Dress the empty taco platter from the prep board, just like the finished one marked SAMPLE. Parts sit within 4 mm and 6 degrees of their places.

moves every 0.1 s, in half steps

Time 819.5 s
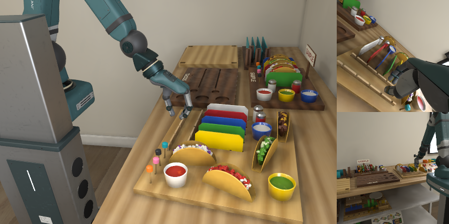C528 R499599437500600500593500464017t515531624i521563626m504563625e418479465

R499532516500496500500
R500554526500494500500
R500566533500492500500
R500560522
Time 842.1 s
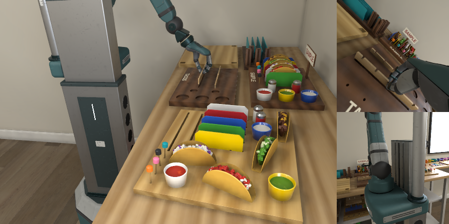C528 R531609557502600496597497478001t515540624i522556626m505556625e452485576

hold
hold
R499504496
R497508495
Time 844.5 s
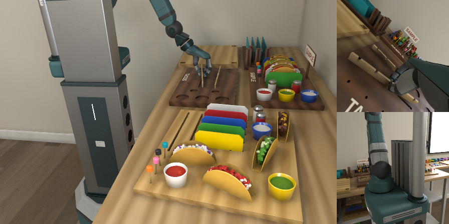C528 R530613557503600495597496478002t513538624i520554625m504557626e455487575

R500478500
R500480500t501502500i502501500m500498499
R500486500t502504500i502503500m500497499
Rt503505500i503505501
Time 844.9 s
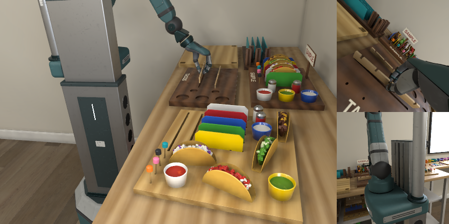C528 R530609557503600495598496478003t514538625i522555626m504556625e452485576

Rt503507499i502502500m500497499
Ri500498499
R500502500t501505498i498493498m501498499
R502510498497494506500
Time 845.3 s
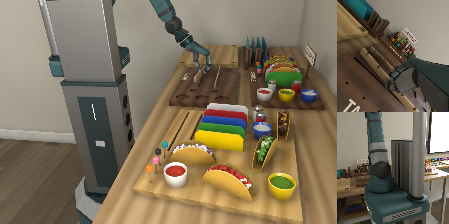C528 R530610557502600495598497479001t516540625i522557626m504555625e452485576

R502518498492488511500
R502516498495490507500
R498508500t499500499m499501500
R500504500m498501500
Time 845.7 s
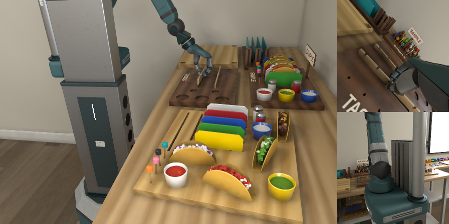C528 R530613556498600491599500484003t516538625i522556626m504555625e455487575

R502504500
R502504502t499503499
R499502504500498500500t499505499m501500500
R499502504t500507499
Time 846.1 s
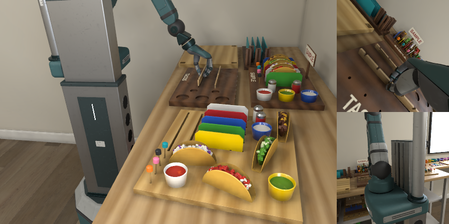C528 R531613557498600491599500485003t515538624i522555625m504556625e455487575

R502504502
R500506502
R500504502
R500504500
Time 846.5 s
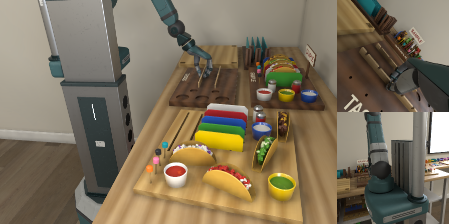C528 R531614557498600491599501485002t514539625i522556626m504556625e456488575

R500506500
R500506500
R498508500t500501499
Rt500502498
R498508500
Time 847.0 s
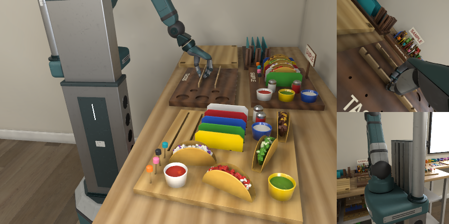C528 R531615557499600491599500485003t514538625i522555625m504556625e457488575

Rt501505497
Rt501507498
Rt502509498
Rt501509499
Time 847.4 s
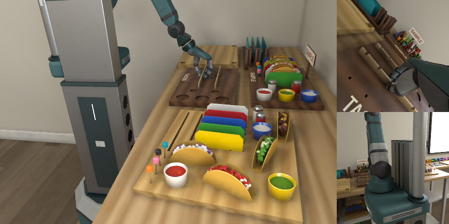C528 R531615557499600491599500485002t514538624i521554625m504556625e457488575

Rt501507500
Rt500503500i500499500
Rt500499499i500499500
Rt500496499i500502500m500503500
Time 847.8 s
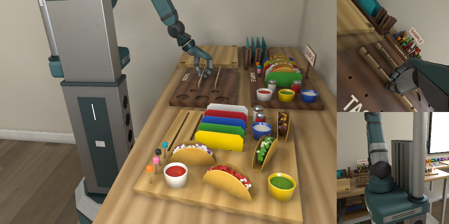C528 R531615557499600491599500485003t514538625i522555625m504556625e457488575

Rt500495499i500504500m500505500
R498500500t500494499i500508500m500506500
R498488500t501494500i500510500
R505478509498494500500t501497500
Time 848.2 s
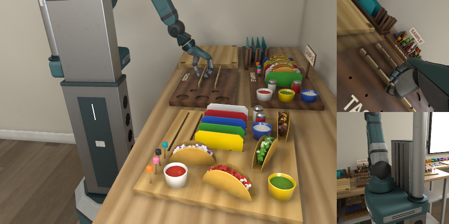C528 R531614557498600491599500485015t514531624i521561625m504562625e456487575

R511474528496488499500i500502500
R518472548494480499500
R526466563492474499500
R528460574490470498500i500499500
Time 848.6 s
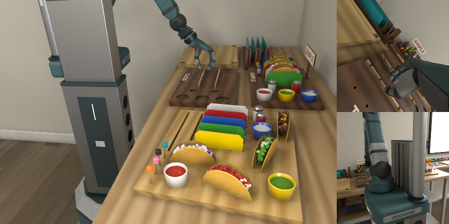C528 R534608564500599487600499496018t515530624i521564625m504563625e452485579

R529458578490468498500
R528462576490470498500
R526464571492472499500
R520470560494478497500
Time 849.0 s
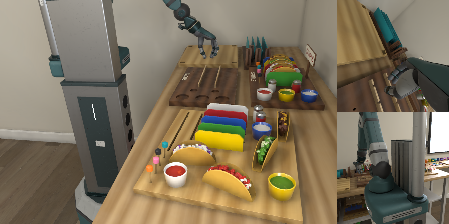C528 R541598581505598480598499522017t515530624i521563625m504563625e449483585

R515478543496486497500
R508490526498492500500
R504496511
hold
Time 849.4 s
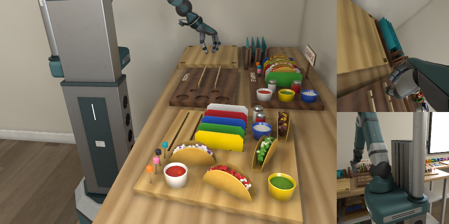C528 R543595587508597478596499529017t515530624i521563625m504563625e449483586

R500500502
hold
B499500500
B495500500
B490500500
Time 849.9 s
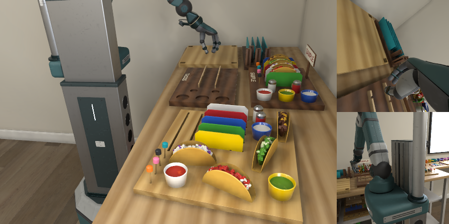C528 R543595587508597478596499529017t515530624i521563625m504563625e448483585

B484500500
B479500500
B475500500
B470500499
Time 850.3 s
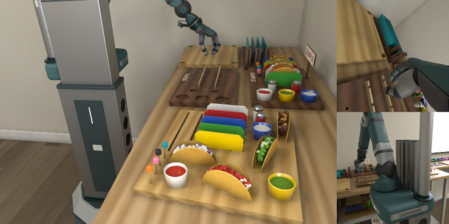C528 R541595578508597478596499529017t515530624i521563625m504563625e447483577

B465500499
B461500499
B457500500
B453500500
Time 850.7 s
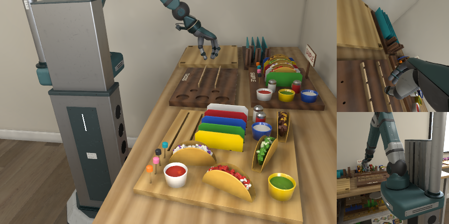C528 R539595563508597478596499529017t515530624i521563625m504563625e444483560

B449500499
B445500499
B441500499
B439500499
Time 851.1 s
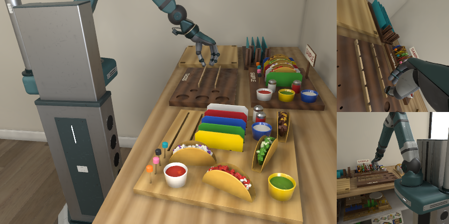C528 R534595537508597478596499529017t515530624i521563625m504563625e439483536

B436500499
B434500499
B432500499
B430500499
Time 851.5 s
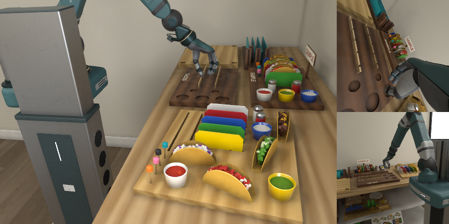C528 R528595508508597478596499529017t515530624i521563625m504563625e434483508

B428500499
B428500499
B427500499
B427500499
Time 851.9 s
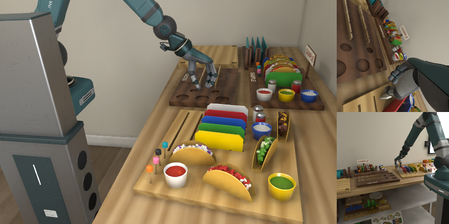C528 R522595476508597478596499528017t515530624i521563625m504563625e428483476

B426500499
B427500499
B428500499
B429500500
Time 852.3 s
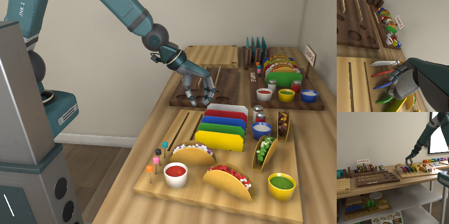C528 R517595448508597478596499528017t515530624i521563625m504563625e421483444

B430500500
B432500499
B434500499
B437500499
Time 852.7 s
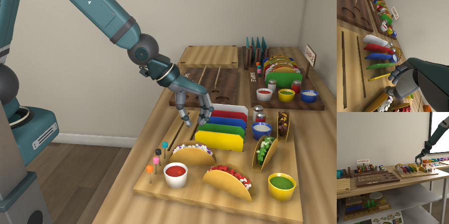C528 R511595417508597478596499528017t515530624i521563625m504563625e416483414

B440500499
B443500499
B445500499
B449500499
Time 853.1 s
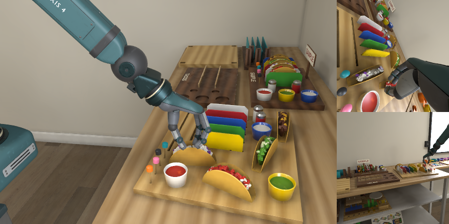C528 R505595388508597478596499528017t515530624i521563625m504563625e410483389

B453500500
B458500500
B462500500
B466500499
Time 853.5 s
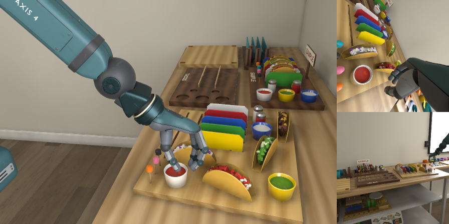C528 R501595370508597478596499528017t515530624i521563625m504563625e407483370

B470500499
B475500500
B481500500
B486500500
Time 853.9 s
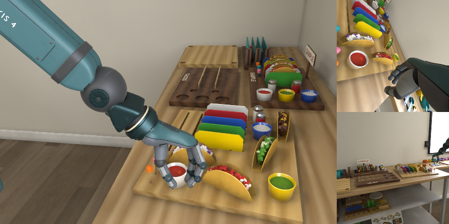C528 R499595358508597478596499527017t515530624i521563625m504563625e404483359

B490500500
hold
hold
hold
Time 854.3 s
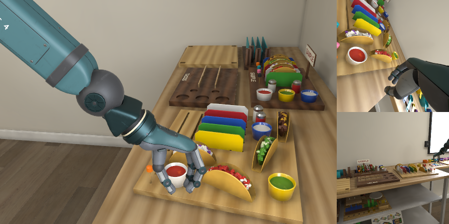C528 R498595356508597478596499527017t515530624i521563625m504563625e404483356

hold
hold
R504500513498496500500t500498500i500502500m500502500
R511502528496488499500
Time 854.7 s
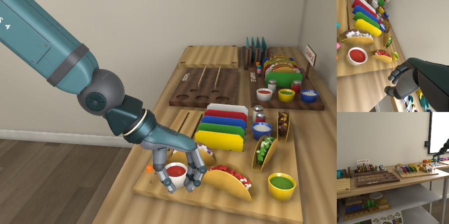C528 R499595357508597478596499529018t515530624i521563625m504563625e404483357

R518502546492482497500
R526502563491476494500
R531502576489470494500
R532506585489468496500
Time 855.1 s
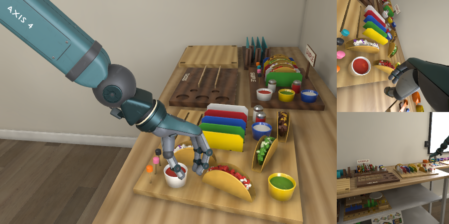C528 R504596369515595473589498546021t515529624i521565625m504564625e408485361

R533506589489468494500
R533504591489468492500
R535504593487468492500
R537504594487468492500
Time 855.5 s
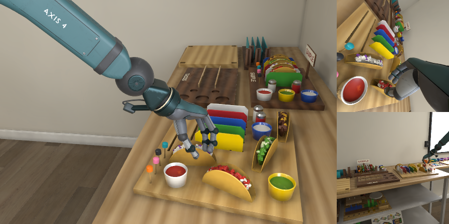C528 R513597388527591470575500566021t515529624i521565625m504564625e415489367

R536504596488468490500
R534504597490470490500
R534506597490470490500
R536506596488470488500
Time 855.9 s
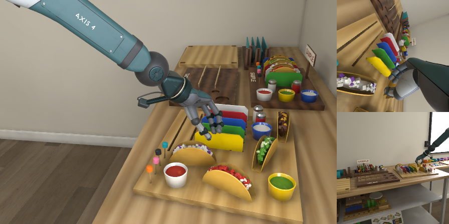C528 R521598409540586469557503582021t515529624i521565625m504564625e421496376

R535504591490472488500
R530504582492476490500
R522502563493482493500
R513502541495488493500
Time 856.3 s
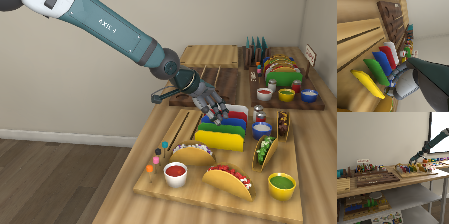C528 R528598424551581470543506590021t515529624i521565625m504565625e426503383

R506500521
hold
hold
R498500500500500500500
hold
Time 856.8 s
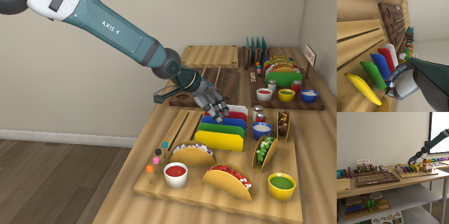C528 R530599428554579471540506591021t515529624i521565625m504564625e427504384

R500506500
R500512500
R500520500
R500526500
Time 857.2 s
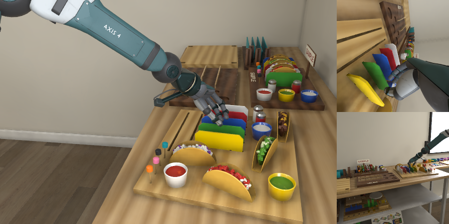C528 R530602428554579471540506591021t515529624i521565625m504565625e428505384

R500532500
R500536500
R500530500
R500522500
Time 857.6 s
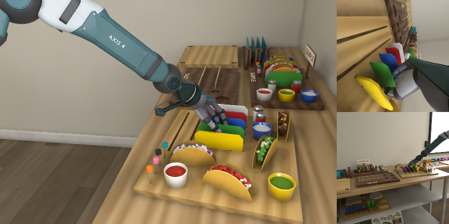C528 R530609428554579471540506591021t515529624i521565625m504565625e431508386

R500510500
hold
hold
Rt500505501i500493499m500492497
hold
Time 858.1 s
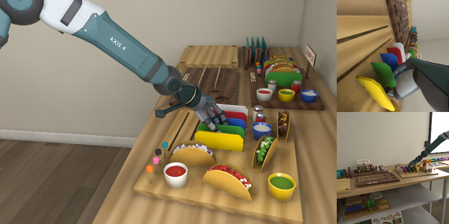C528 R530610428554579471540506591021t515529624i521565625m504564625e431509386

Rt500506501i500493499m500492497
Rt501509499i500493498m500493497
Rt502510498i500493497m500494497
Ri499493497m501494497
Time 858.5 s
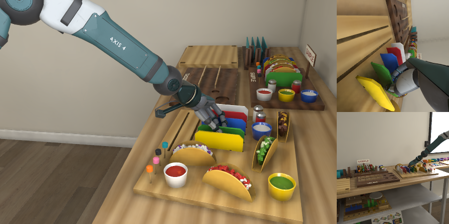C528 R530610428554579471540506591002t516537625i522555623m504553621e431509386

Rt501511497i499493497m501494498
Rt501513496
Rt501514496m500494498
Rt500515495m500493496
Ri500494498
Rt500516494
hold
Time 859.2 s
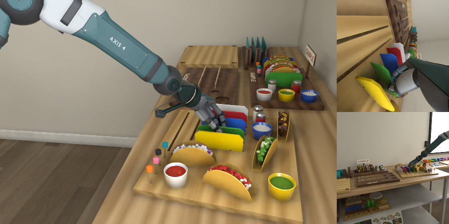C528 R530609428554579471540506591000t516538625i522553623m505552621e431509386

R500494498
R500486498
R500474498
R498464498
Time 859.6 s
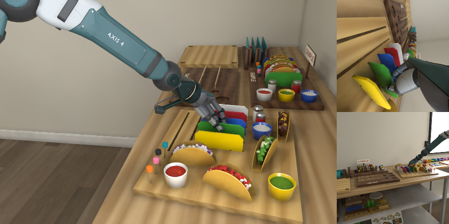C528 R530605428554579471540506591000t516538625i522554623m505552621e430507385

R492454497
R485448495498498502500
R469440489493496505500
R454438484491494507500
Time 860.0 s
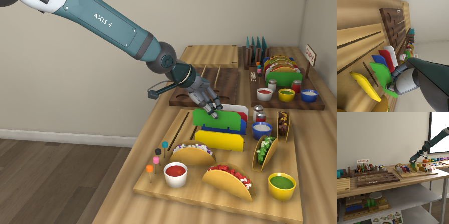C528 R525593426553580470538510592000t516538625i522554623m505552621e424500383

R441456480488492508500
R437482477488492510500
R448498481490494508500
R466502486493496505500
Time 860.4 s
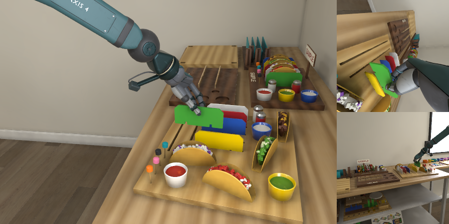C528 R512590422550580467532518593000t516538625i522554623m505552621e415492379

R483502493495498503500
hold
hold
R500500500500500500500
hold
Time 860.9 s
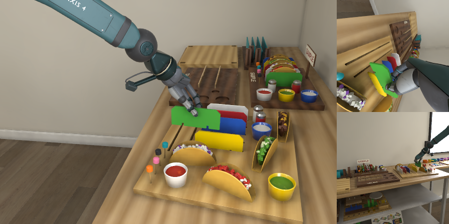C528 R511590422549580466531520593000t516538625i522554623m505552621e414491379

B505500500
B513500500
B522500500
R502502502 B531500501
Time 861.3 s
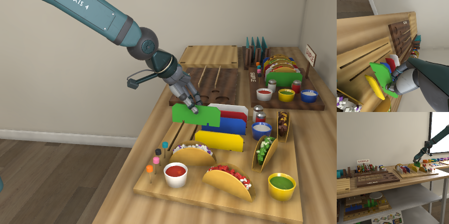C528 R512590427550580467531520593000t516538625i522554623m505552621e415491384

B540500501
B547500501
B553500501
B558500501
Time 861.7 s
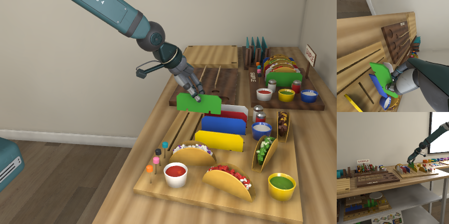C528 R516590444550580467531520593000t516538625i522554623m505552621e419491404

B563500501
B566500502
B568500502
B568500501
